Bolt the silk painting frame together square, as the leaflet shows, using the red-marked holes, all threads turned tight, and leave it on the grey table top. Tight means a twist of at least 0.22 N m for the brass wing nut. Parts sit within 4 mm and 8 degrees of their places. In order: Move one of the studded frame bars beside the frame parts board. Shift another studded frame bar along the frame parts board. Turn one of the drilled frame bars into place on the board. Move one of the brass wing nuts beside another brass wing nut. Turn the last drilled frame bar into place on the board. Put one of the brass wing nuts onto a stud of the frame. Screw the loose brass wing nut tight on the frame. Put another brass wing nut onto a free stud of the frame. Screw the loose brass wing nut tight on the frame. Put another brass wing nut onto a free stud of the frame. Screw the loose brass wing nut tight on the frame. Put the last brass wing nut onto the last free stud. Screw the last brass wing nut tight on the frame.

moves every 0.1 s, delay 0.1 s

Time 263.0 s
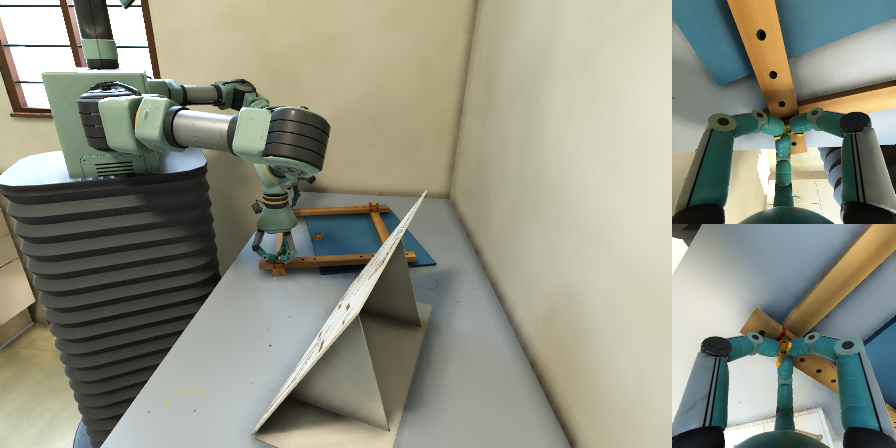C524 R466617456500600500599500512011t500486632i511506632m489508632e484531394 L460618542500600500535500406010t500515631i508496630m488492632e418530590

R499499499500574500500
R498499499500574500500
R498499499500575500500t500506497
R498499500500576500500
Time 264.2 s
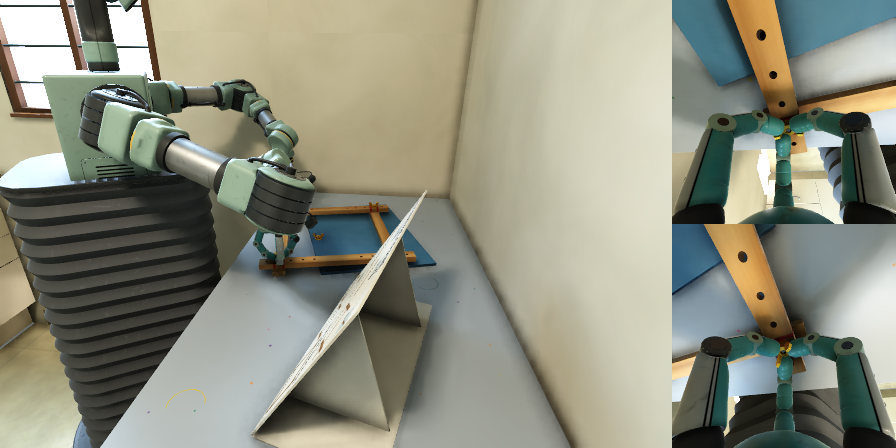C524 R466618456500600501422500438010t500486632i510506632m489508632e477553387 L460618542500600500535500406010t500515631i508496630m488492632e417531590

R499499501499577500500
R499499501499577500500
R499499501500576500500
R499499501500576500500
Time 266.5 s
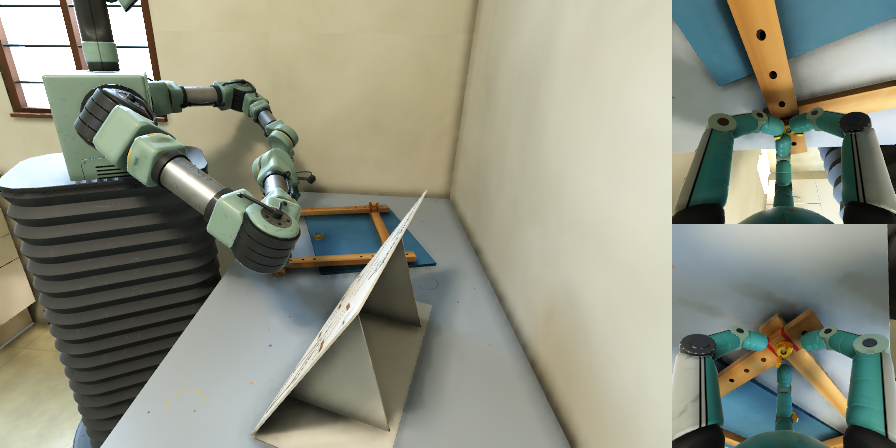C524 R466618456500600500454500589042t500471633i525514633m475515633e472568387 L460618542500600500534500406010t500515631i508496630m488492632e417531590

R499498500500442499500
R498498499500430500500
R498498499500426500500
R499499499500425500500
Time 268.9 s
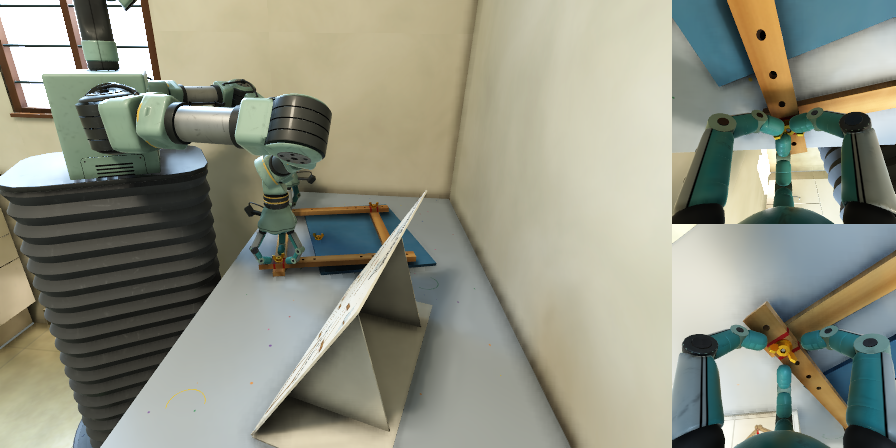C524 R466618456500600500582500558042t500471633i525514633m475515633e485525398 L460618542500600500534500406010t500515631i508496630m488492632e418531590

hold
hold
hold
hold
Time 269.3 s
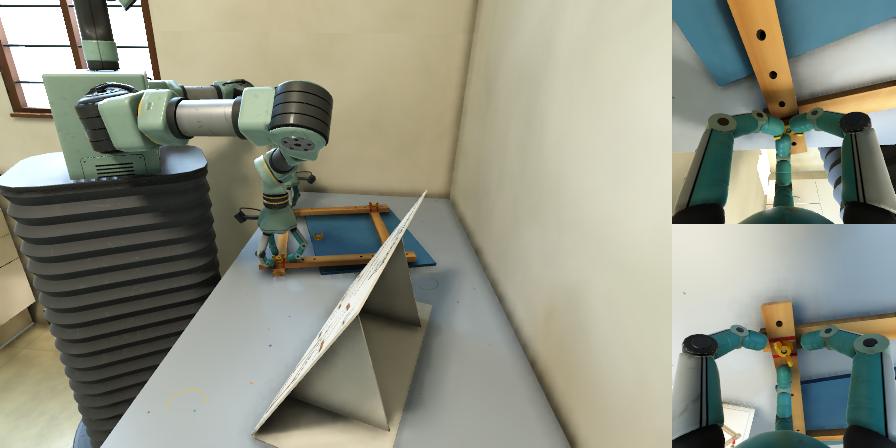C524 R466618456500600500555500584042t500471633i525514633m475515633e485521400 L460618542500600500535500406010t500515631i508496630m488492632e418531590

Rt500504500i497499500m503498500
Rt500506500i495498500m505497500
hold
Rt500504500i496497500m505497500
Rt500503500i496497500m505497500
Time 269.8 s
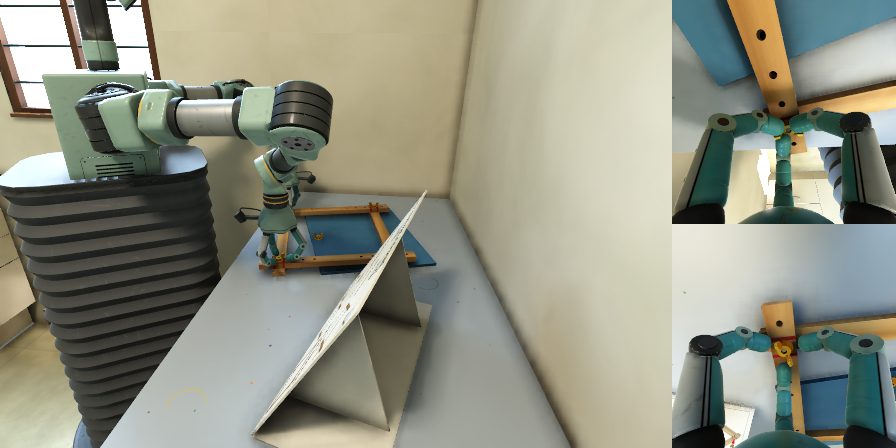C524 R466618456500600499555500584033t500476633i522513633m479512633e485521400 L460618542500600500535500406010t500515631i508496630m488492632e417531590

Ri496497500m505497500
Rt500503500i496498500m505497500
Rt500503500i495498500m505497500
Rt500504500i495498500m505497500
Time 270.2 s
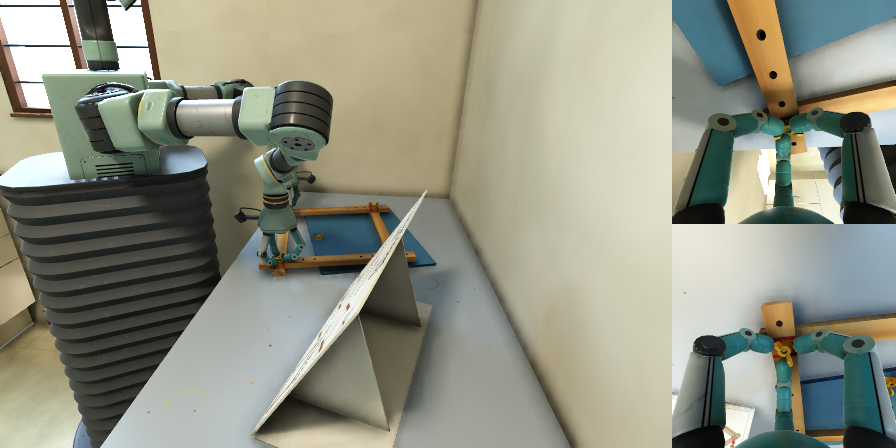C524 R466618456500600499555500584022t500480633i517509633m485509633e485521400 L460618542500600500535500406010t500515631i508496630m488492632e417531590

Rt500504500i496497500m505497500
Rt500505500i496497500m505497500
Rt500505499i496497500m500500499
Rt500505500i500500499
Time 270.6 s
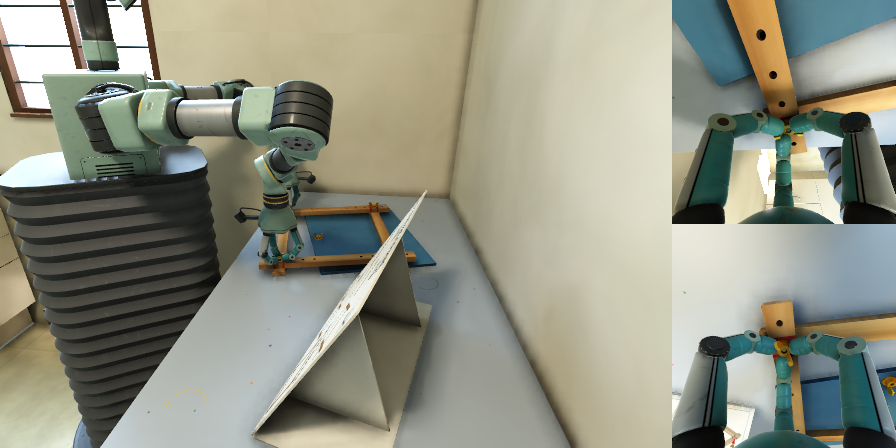C524 R466618456500600499555500584014t500484633i513507633m488506634e485521400 L460618542500600500535500406010t500515631i508496630m488492632e417531590

Rt500505496i493496495m509496494
Rt500510492i486492488m516491488
Rt500515488i480488482m521488483
R499499501500502500500t500511492i484490487m516493488
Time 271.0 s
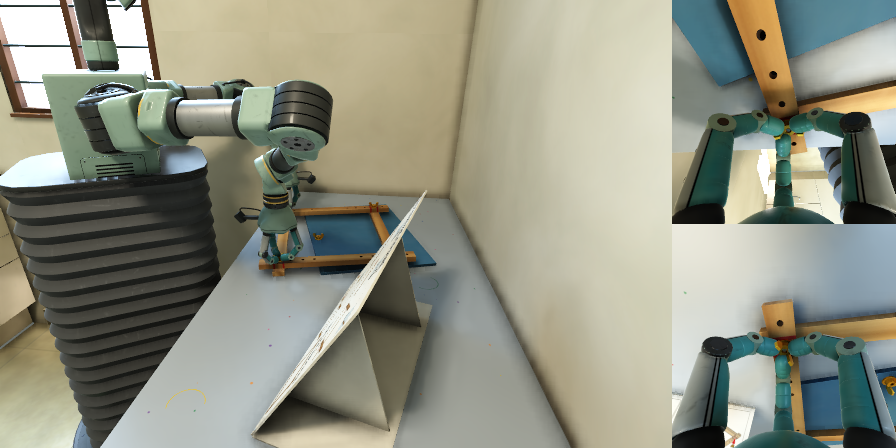C524 R466618456500600499555500584010t500486632i512507632m490504632e485521400 L460618542500600500535500406010t500515631i508496630m488492632e417531590

R499498500500519500500t500509493i485492489m514495490e498515491
R499498500500541500500
R499498499500558500500
R499499499500566500500
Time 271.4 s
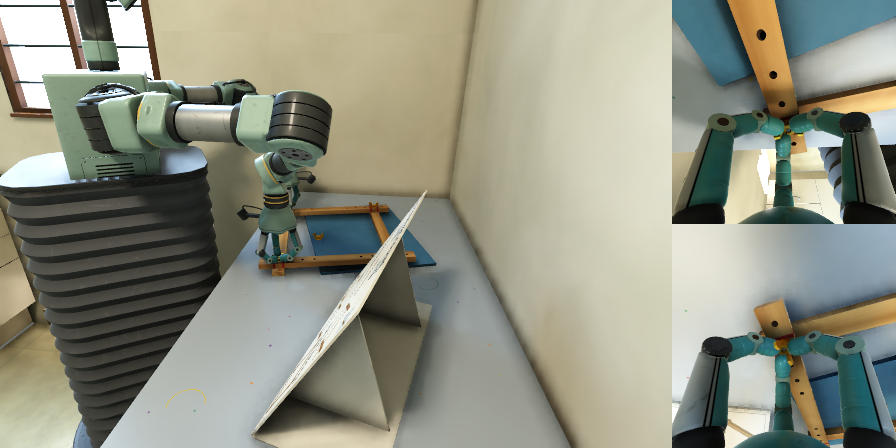C524 R466618456500600499575501566009t500486633i513506632m490504632e485525398 L460618542500600500535500406010t500515631i508496630m488492632e417531590

R499498500500568500500
R499498500500569499500
R499498500500569499500
R499499500500569500500t500511491i483491487m516494488e496517493
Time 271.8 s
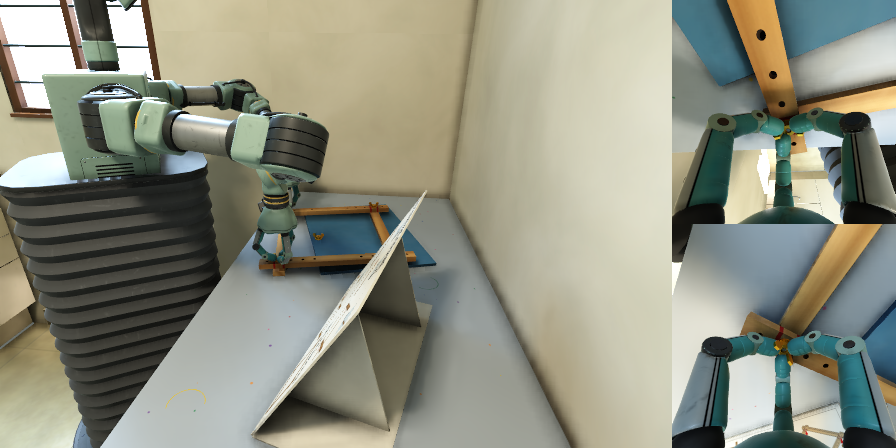C524 R466618456500600500600500495009t500486633i513506632m490504632e483532393 L460618542500600500535500406010t500515631i508496630m488492632e417531590

R498499500500569500500m515495489
R498499500500569500500t500509493i485492489m514496491
R498499500500569500500t500510492i484492488m515495489
R498499499500569500500t500512491i482491486m517494487
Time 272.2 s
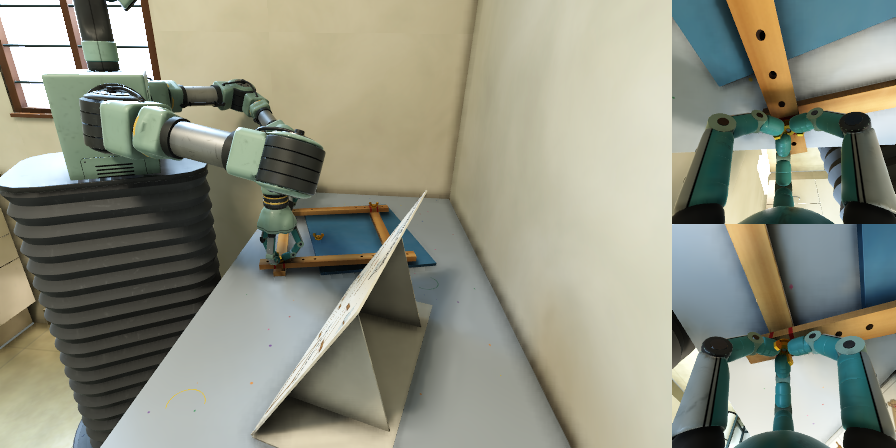C524 R466618456500600500567500426009t500486633i513506632m490504632e482538391 L460618542500600500535500406010t500515631i508496630m488492632e417531590

R498500500500569500500t500510492i484492488m515495489
R498500499500569500500t500512491i482491486m517494487
R498501500500569500500t500510492i484492488m515496489
R498501499500569501500t500511491i482491486m517495487
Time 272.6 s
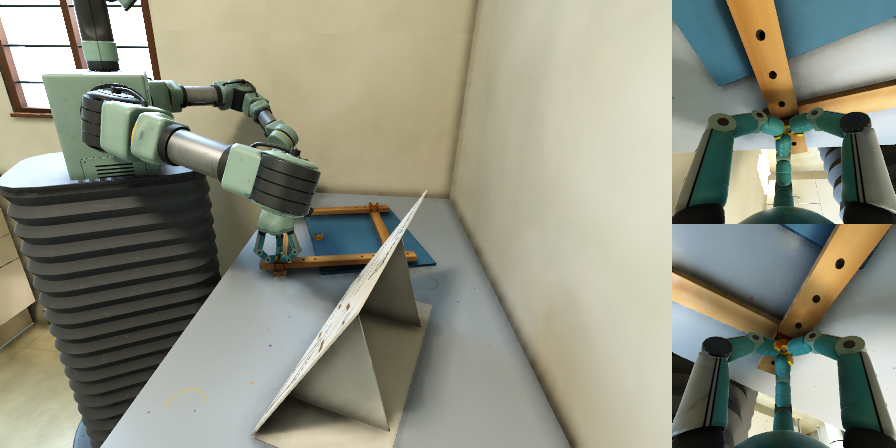C524 R466618456500600501495501400009t500487633i513506632m491504632e480545388 L460618542500600500535500406010t500515631i508496630m488492632e418531590

R498501499500569501500t500513489i480490484m518494485
R499502499500569501500i479490483m519493484
R498502499499569501500
R498502499499568500500
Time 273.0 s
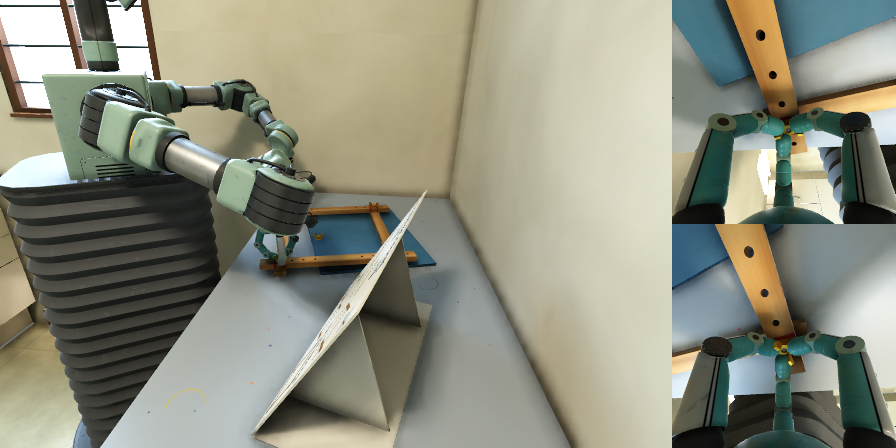C524 R466618456500600501426501433009t500487632i513506632m491504632e478552387 L460618542500600500534500406010t500516631i508496630m488492632e418531590

R498502498499559500500e494517500
R498502498500549500500
R498502498500540501500
R497502498500537501500
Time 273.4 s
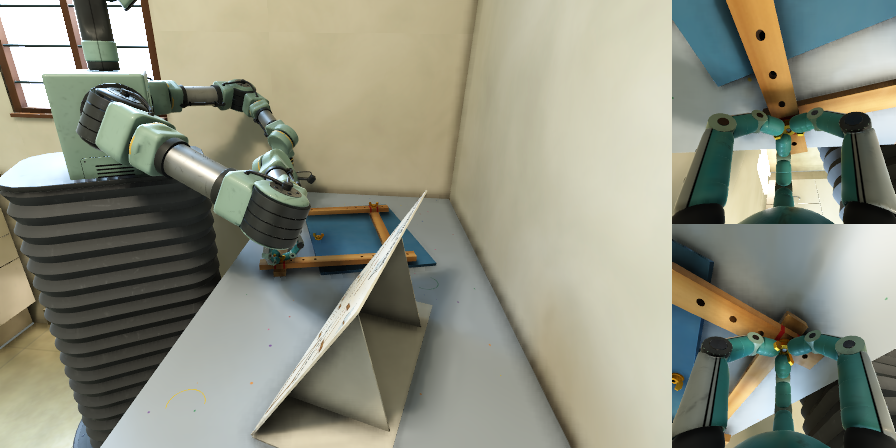C524 R466618456501600501400501497009t500487632i513506632m491504632e475559387 L460618542500600500534500406010t500516631i508496630m488492632e418531590

R497502498500535501500
R497502498499535500500
R497502498499535500500
R497502498500535500500
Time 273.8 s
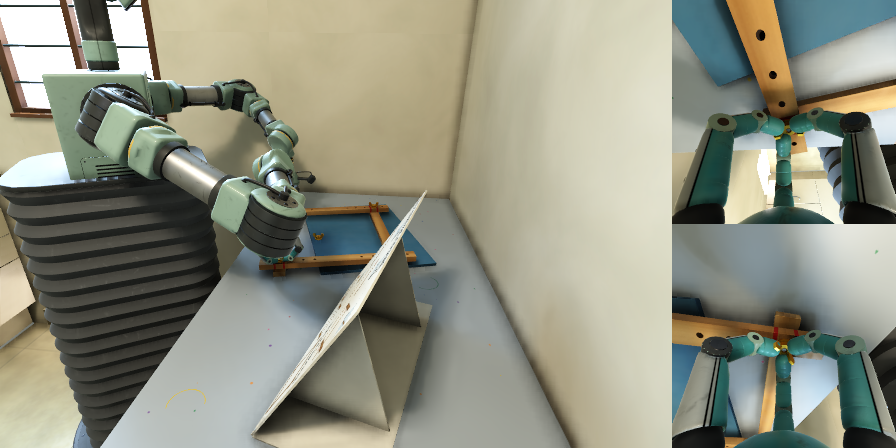C524 R466618457501600500407501536009t500487632i513505632m491505631e474562387 L460618542500600500534500406010t500516631i508496630m488492632e418531590

R497502498500534501500i479491484m519493486
R497502498500534501500
R498502498500535500500e497506500
R497502498500535500500e499502500
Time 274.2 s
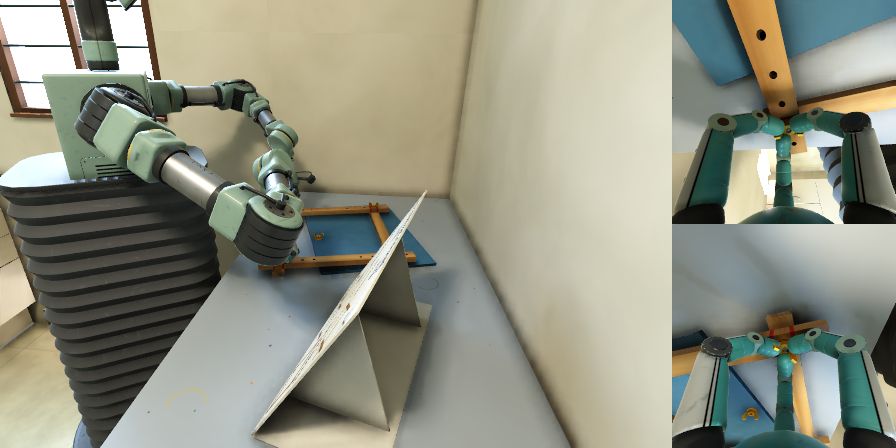C524 R466618457500600500428500569009t500487632i515505632m493506631e472565387 L460618542500600500534500406010t500516631i508496630m488492632e418531590

R498502498500535500500e500499500
R498502498500534500500t501513490i476493483m515491486
R498502498500528500500
R497502498500521500500e499501500
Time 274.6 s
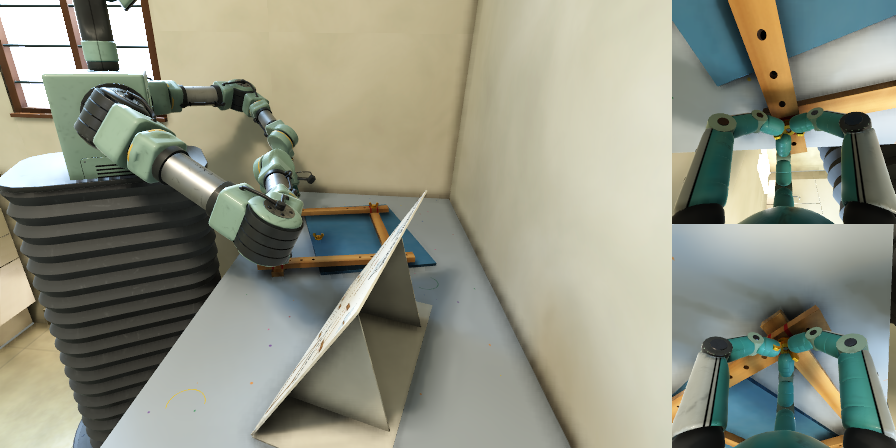C524 R466618456500600500458500591010t500487632i516504632m494506631e472565387 L460618542500600500534500406010t500516631i508496630m488492632e418531590

R497502499500516500500
R499499500500498500500e500501501 L499499500500500500500
hold
Rt501512490i474494483m513489487
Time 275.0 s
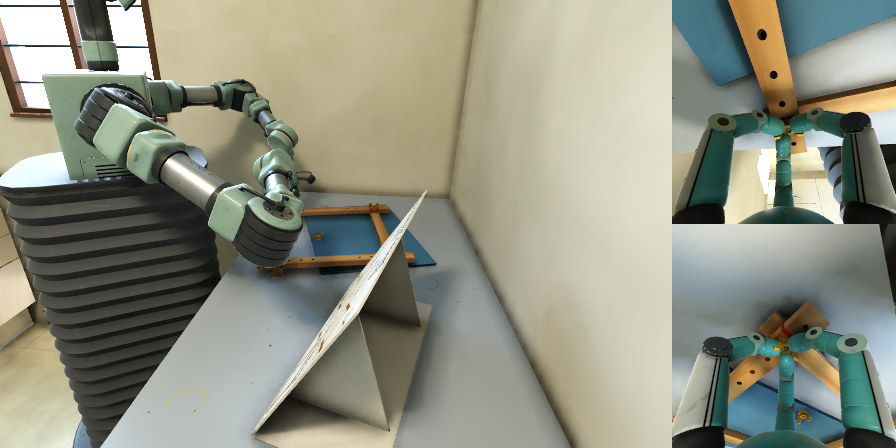C524 R466618456499600500465499594010t500487632i516504632m494506631e472565387 L460618542500600500534500406010t500515631i508496630m488492632e418531590

hold
hold
R500499500500506499500e501498501
R500500500500512499500t501512490i474495482e502496501
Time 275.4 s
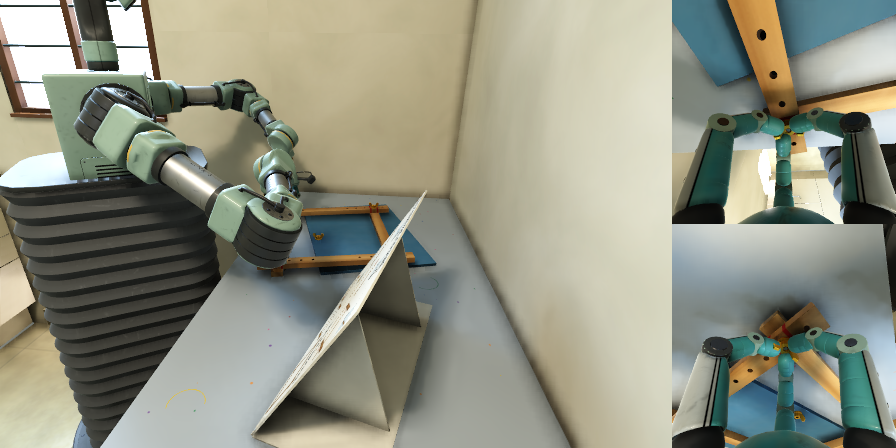C524 R466618456499600500462499592009t500487632i516505632m494506631e472566387 L460618542500600500534500406010t500515631i508496630m488492632e418531590

R500500500500516499500t501512490m513489487
R499501500500518499500t501512490
R499501500500519499500t501512490m512488487
R499502500500519499500t501512490i473496482
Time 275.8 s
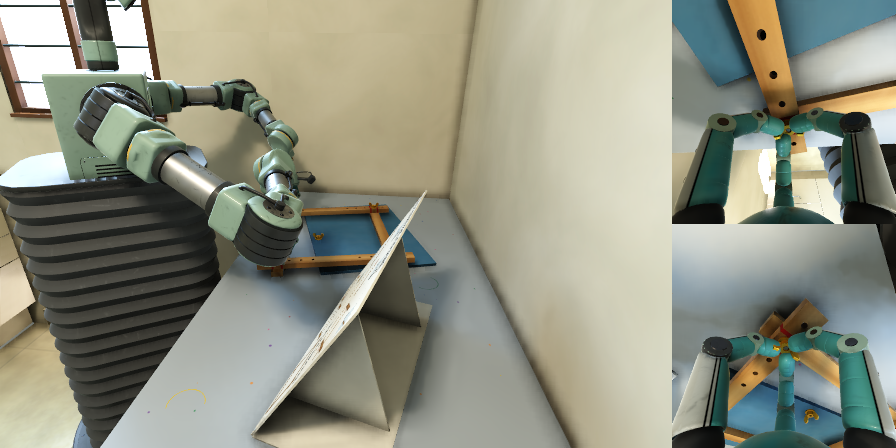C524 R466618456500600500477500597010t500487632i517504632m495506631e472565387 L460618542500600500534500406010t500515631i508496630m488492632e418531590

R499499500500499500500t502512490m511488488 L499499500500500500500
Rt502512490i472496481
Rt502512490i472497481
Rt502512490
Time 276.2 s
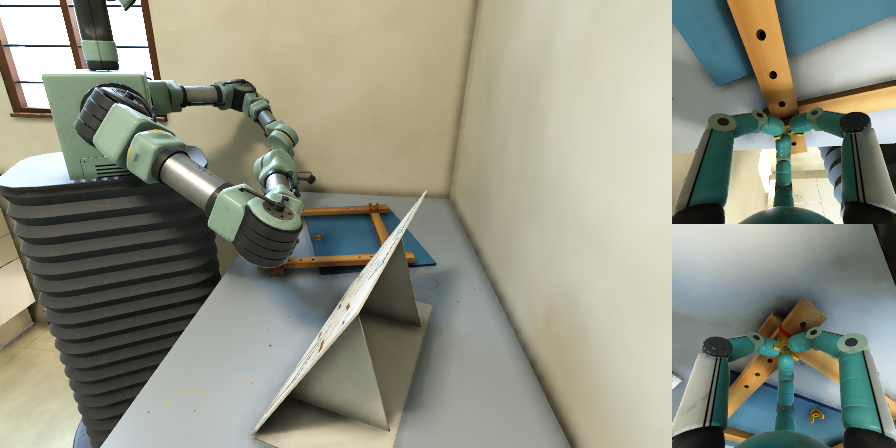C524 R466618456499600500479500598009t500487632i516505633m495506631e472565387 L460618542500600500534500406010t500515631i508496630m488492632e418531590

Rt502512490m511488488 Lt501492495m510515488
Rt502512490
R499499500500504499500t502512490
R499499500500509499500t502512490
R499500500500513499500t502512490i472497481
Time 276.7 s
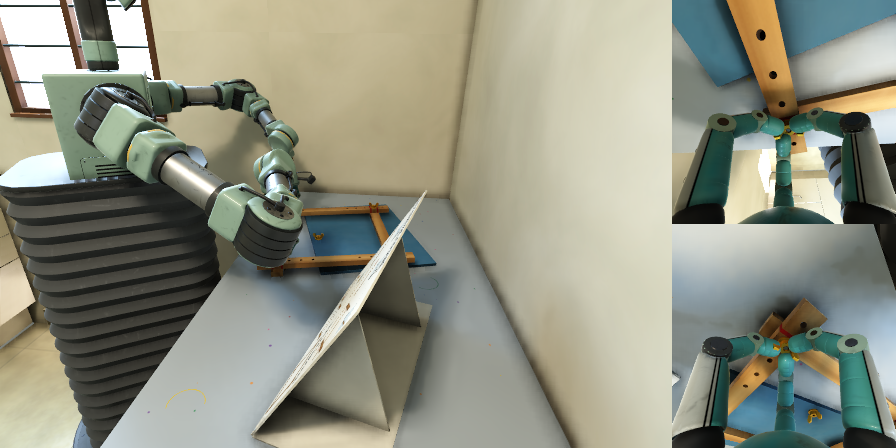C524 R466618456500600500479500598009t500487632i516505633m494506631e472565387 L460618542500600500533500406010t500515631i508496630m488492632e418531590

R499500500500515499500t502512490m511487488
R499499500500500500500t502512490 L499499500500500500500
Rt502512490i471497480m510487488
Rt502512490
